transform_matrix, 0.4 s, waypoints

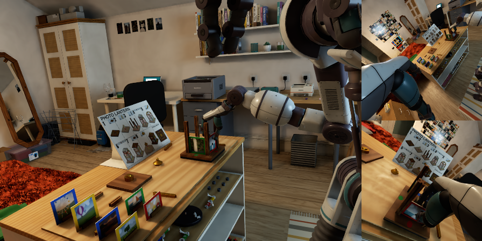R 393 -596 118, 9 -5 -99, 91 -39 10, 22, tips 21 36 153, 33 78 154, 9 78 154. L 247 454 572, 0 0 -100, -71 70 0, 119, tips 22 14 152, 30 -130 154, 6 -130 154. Base. Camera 294 758 568, 17 -95 -25, -98 -16 -8
right matrix: 0.395 0.914 0.094 0.393 0.919 -0.393 -0.045 -0.596 -0.004 0.104 -0.995 0.118; gripper: 0.022; thumb: 0.021 0.036 0.153; index: 0.033 0.078 0.154; middle: 0.009 0.078 0.154
left matrix: -0.703 -0.711 0.001 0.247 -0.711 0.703 0.005 0.454 -0.004 0.003 -1.000 0.572; gripper: 0.119; thumb: 0.022 0.014 0.152; index: 0.030 -0.130 0.154; middle: 0.006 -0.130 0.154
base: 0.000 0.000 0.000

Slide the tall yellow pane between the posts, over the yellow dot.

right matrix: 0.395 0.914 0.093 0.399 0.919 -0.393 -0.045 -0.587 -0.005 0.103 -0.995 0.237; gripper: 0.023; thumb: 0.021 0.037 0.153; index: 0.034 0.079 0.154; middle: 0.009 0.079 0.154
